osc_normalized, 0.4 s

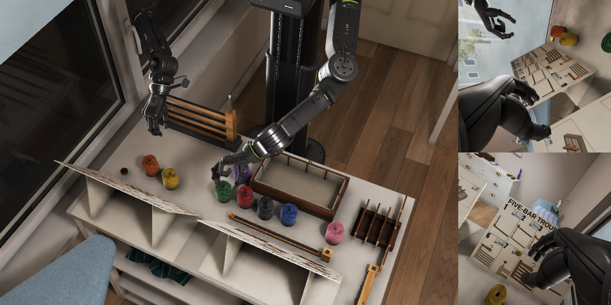R 642 -152 284, 15 20 -97, 99 -3 14, 27, tips 13 20 105, 20 60 105, 5 59 105, -8 34 56, -18 33 50. L 731 125 277, 67 0 -74, -1 100 0, 43, tips 13 -11 105, 20 -67 105, 5 -67 105, -8 -34 56, -18 -33 50. Base. Camera 1419 540 1463, -53 -31 -79, -46 89 -4

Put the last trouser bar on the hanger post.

[0.000, -0.015, -0.002, 0.000, 0.000, 0.000, 0.32, 0.000, 0.000, 0.000, 0.000, 0.000, 0.000, 0.000, 0.000, 0.000, 0.000, 0.000, 0.000, 0.000, 0.000, 0.000, -0.002, -0.015, 0.003, 0.004, 0.000, 0.000, -0.06, 0.000, 0.000, 0.000, 0.000, 0.000, 0.000, 0.000, 0.000, 0.000, 0.000, 0.000, 0.000, 0.000, 0.000, 0.000, 0.007, 0.080, 0.000]
